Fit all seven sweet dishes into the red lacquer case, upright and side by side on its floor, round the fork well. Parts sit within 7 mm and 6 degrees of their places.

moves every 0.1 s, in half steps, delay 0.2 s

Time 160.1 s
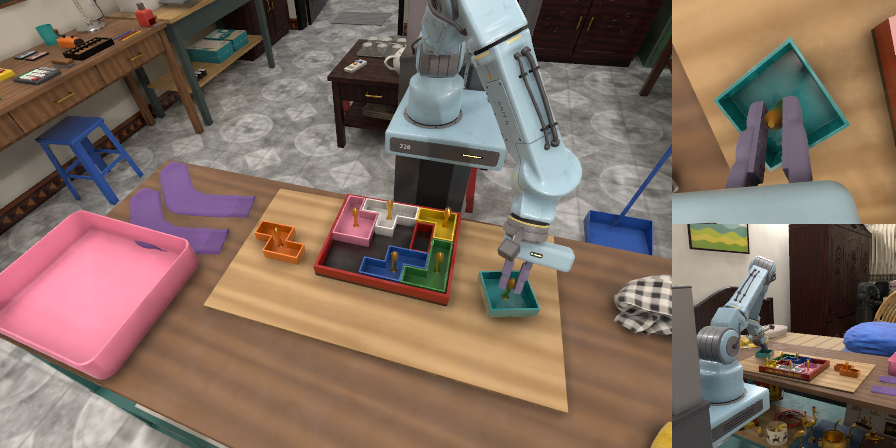C547 R562639339476585453411500546013e543535408

R421450531500510500500e463456552
R399478537500512500500e457468545
R396492540500512500500e457476540
R393500540500514500500e458482536
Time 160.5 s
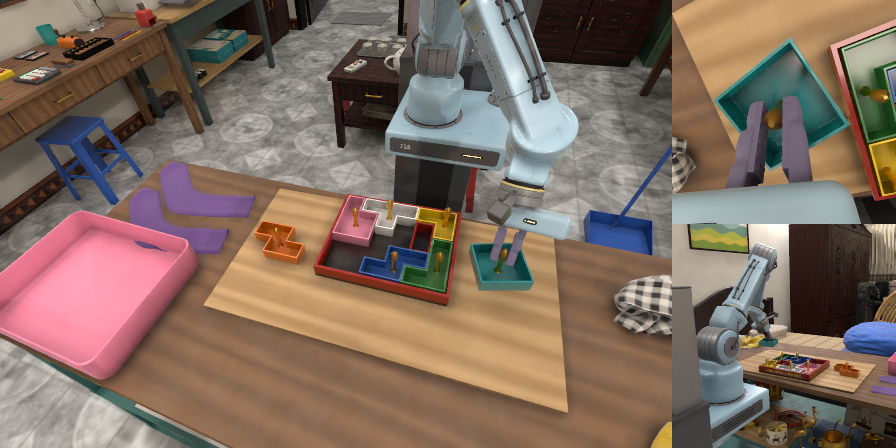C547 R553623343475585454413500549013e538524419

R392500542500514500500e458486536
R393498540500514500500e460488537
R393500540502514501500e461490536
R393500540502512501500
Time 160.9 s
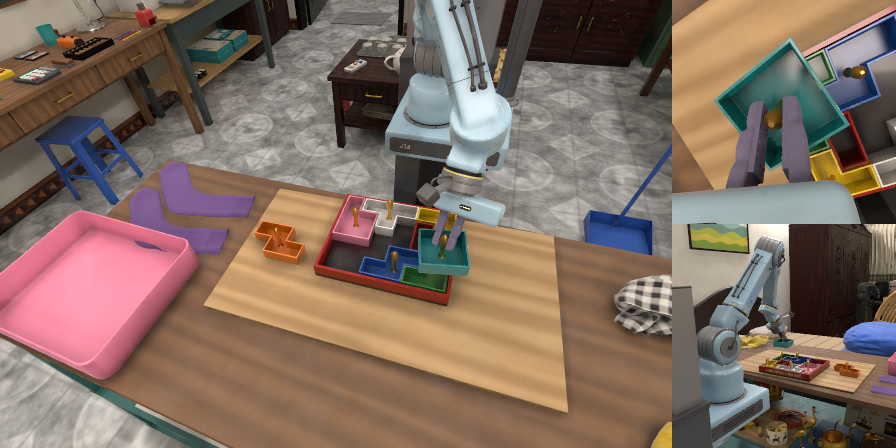C547 R530622352471585457418501557013e528520428

R394500543499512502500
R395504541499512502500
R403510538500512500500
R419526530
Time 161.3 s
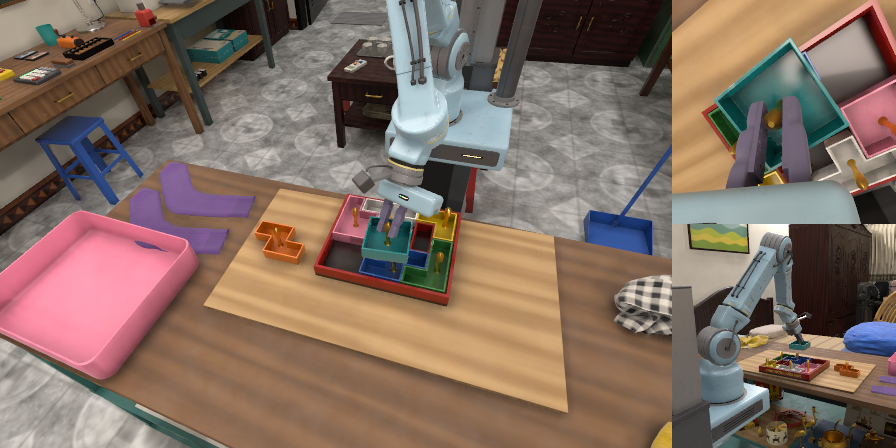C547 R507622361466585460424500565013e520518435

R441542522500504500500e456526501
R470546512e462530490
R492538504e476524486
R502522501e489514488
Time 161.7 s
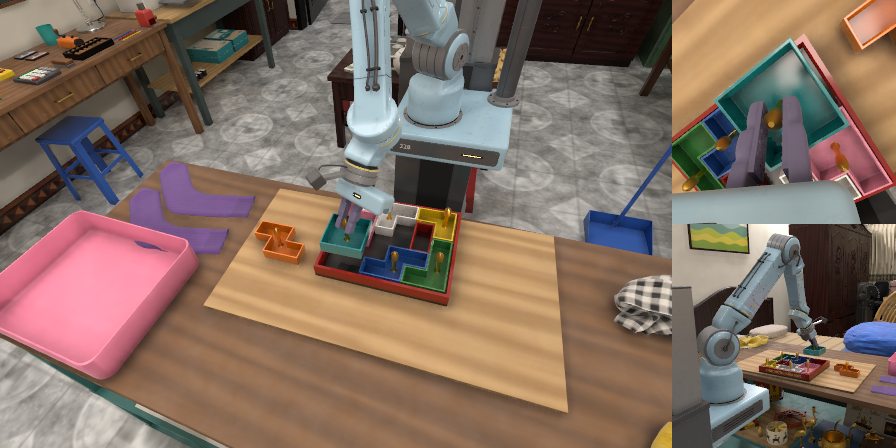C547 R489628368464585462428500569013e512521438

Re497506495
hold
hold
R501500498
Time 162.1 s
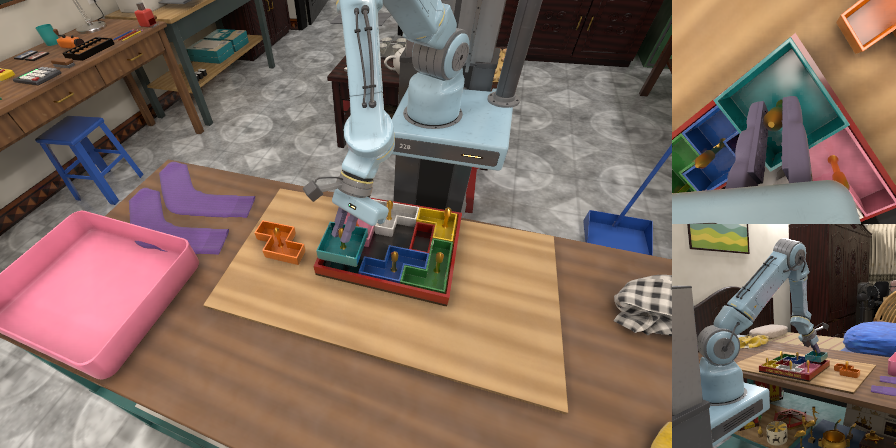C547 R488633369464585462428500569013e509524436

R500504500
R500508500
R500510500
R500510500
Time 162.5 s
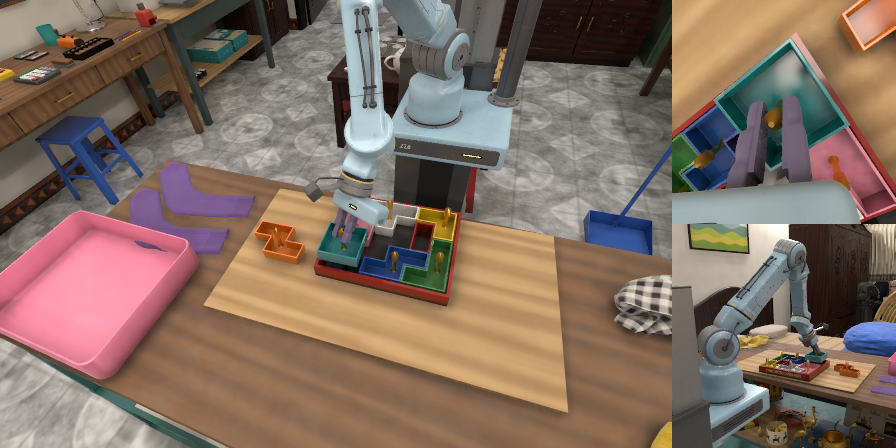C547 R488634369464585462428500569013e508524435

R500510500
R500510500
R500512500
R500512500
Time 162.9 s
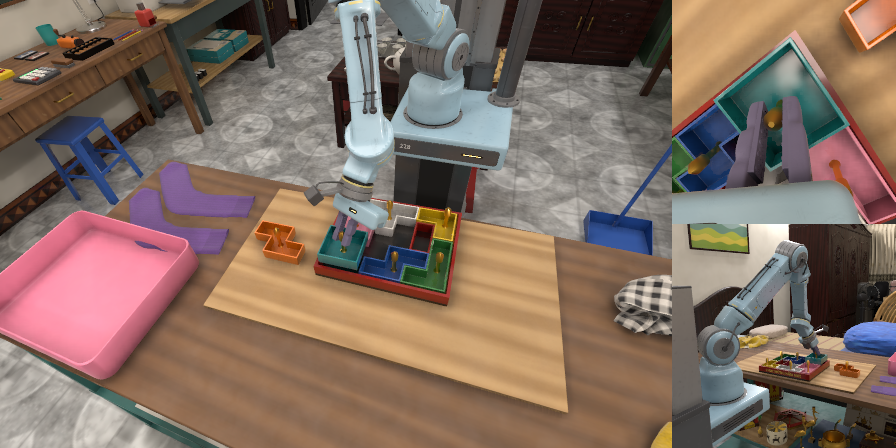C547 R488636368464585462428500569013e507526434

R500510500
R500510500
R500510500
R500510500
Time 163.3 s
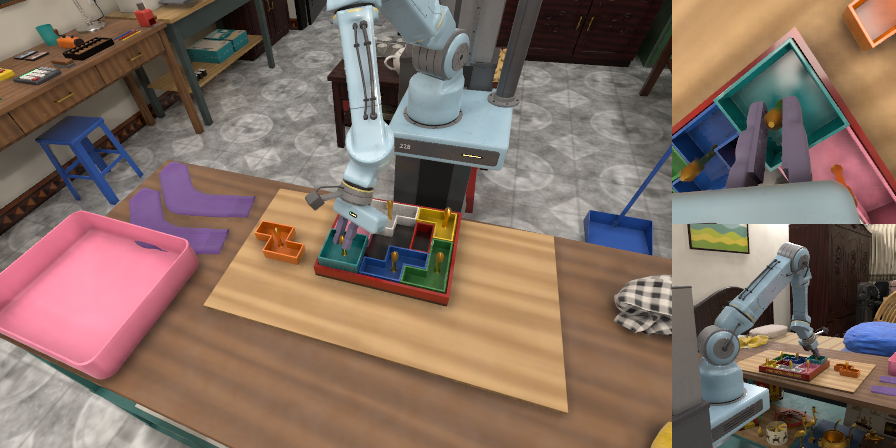C547 R488639368464585462428500569013e506528433

R502510501
R500512503
R500512500
R500510500
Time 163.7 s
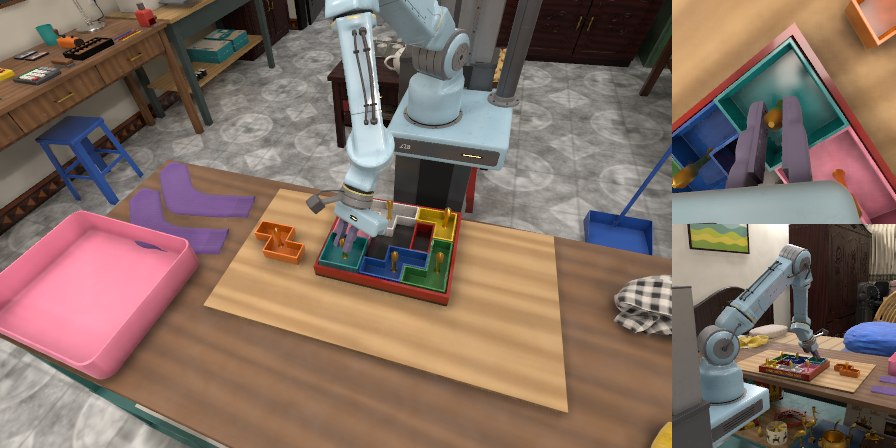C547 R488641368464585462428500569013e505529432

hold
hold
R500502500500500497511
hold
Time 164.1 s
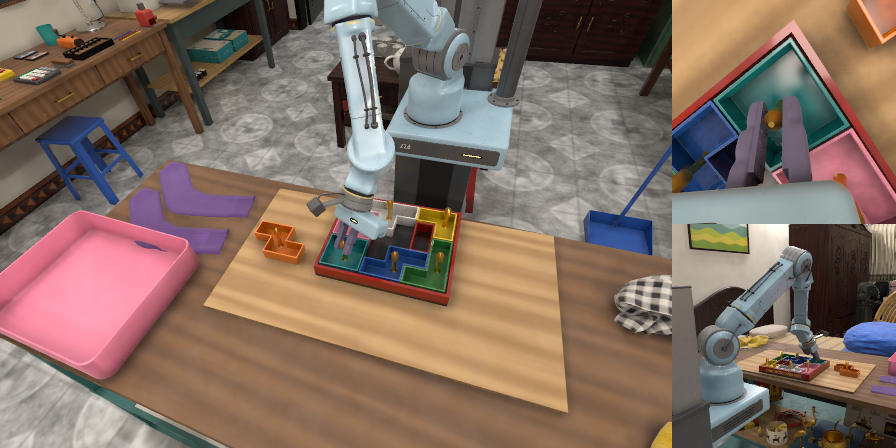C547 R488643368463585462428500569013e504531432

hold
hold
hold
hold
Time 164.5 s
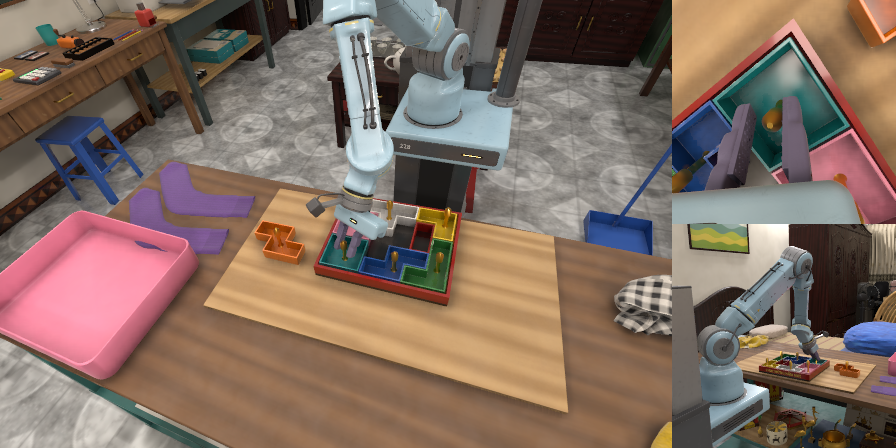C547 R488643368464585462428501569024e503531432

R497478503
R493454505500502500500
R481436511500508500500
R465436515500518500507
R439452528500534500500
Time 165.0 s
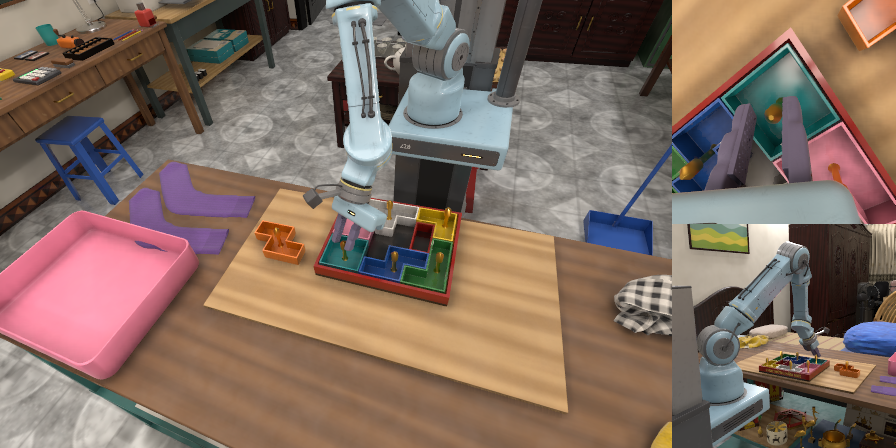C547 R487636369464585463429501570024e506527434

R419476540502546501500
R410496545503550500500e477508512
R411504544501550498500e467516509
R419514540500546500500e469522501
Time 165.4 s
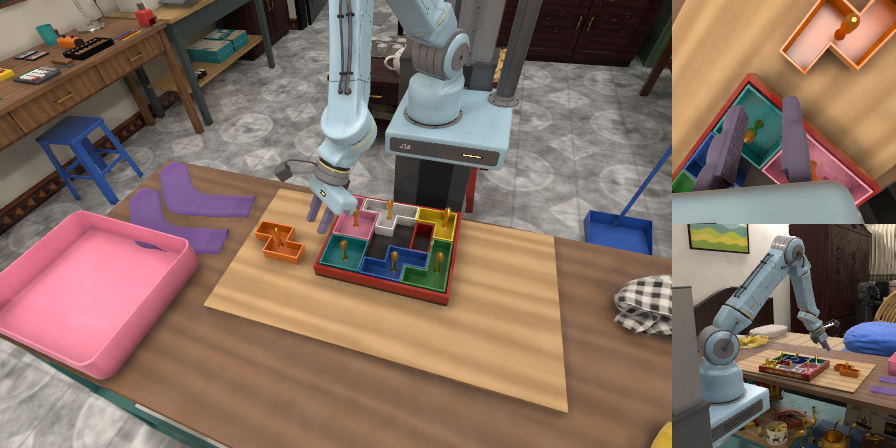C547 R473628376455586474450500587031e509521439

R431520535502540501500
R456526523502528501500
R473530514500516500500
R488520506500508500500
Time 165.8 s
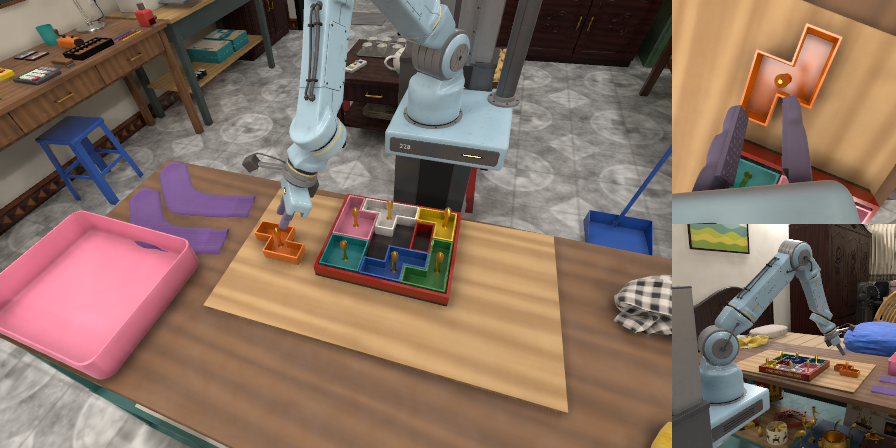C547 R457631385450586490480500598031e503525440

R496506502
hold
hold
R493522497500498500500
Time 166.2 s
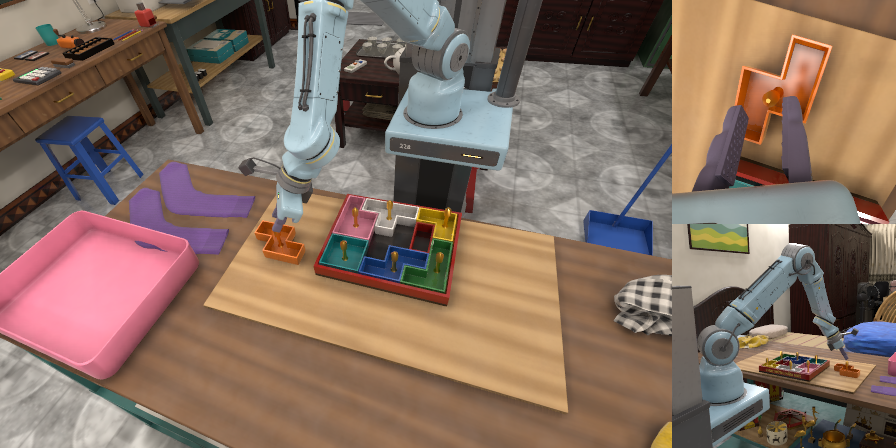C547 R455634386449586493486500599031e501529438

R488544493
R489550491
R496536492500500500478
R501520493
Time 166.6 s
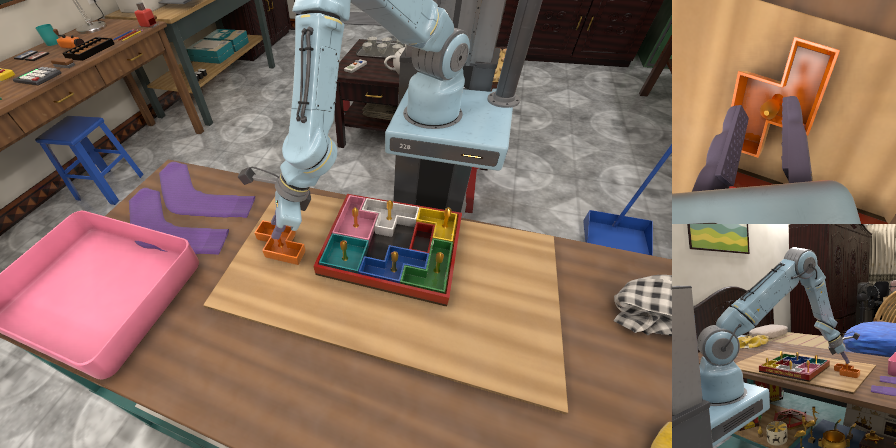C547 R453641385449586493485500599031e499532436

hold
hold
R500500500
hold
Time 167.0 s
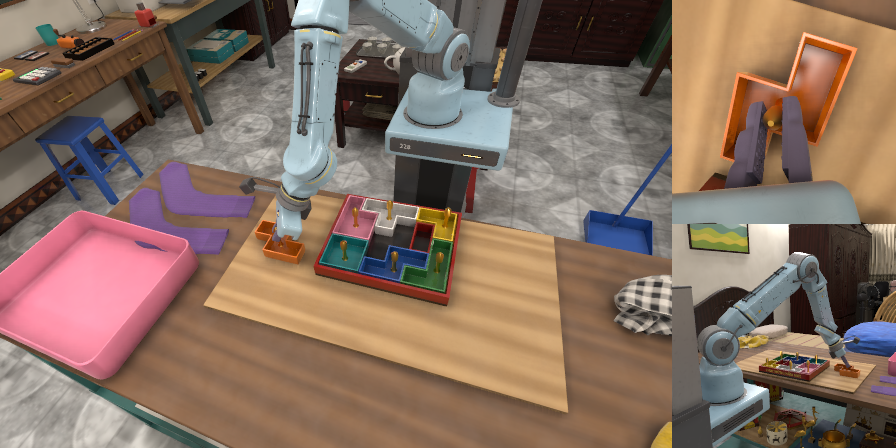C547 R453644384449586493485500599013e497536433

R500500500500500500494
R500494500
R500470500
R498440499
R500410500
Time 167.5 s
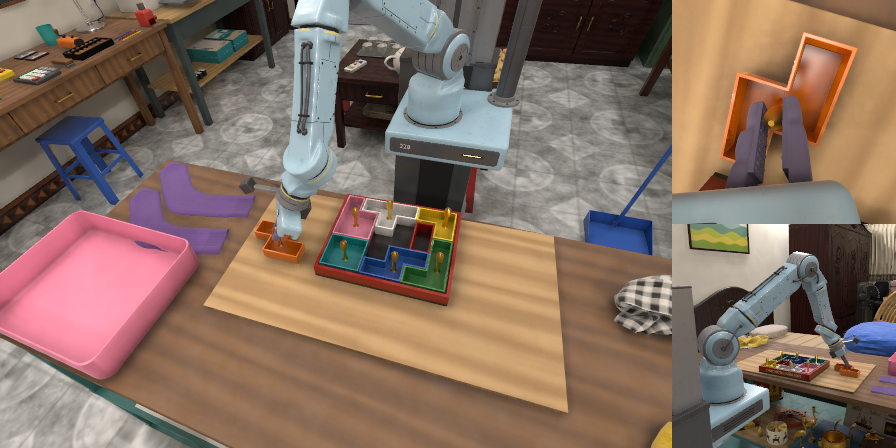C547 R453644384450586493485499599013e498536433

R507398498499494502500e523444552
R535416495499472502500e526444551
R566448491500450500500e532450543
R582474487500436500500
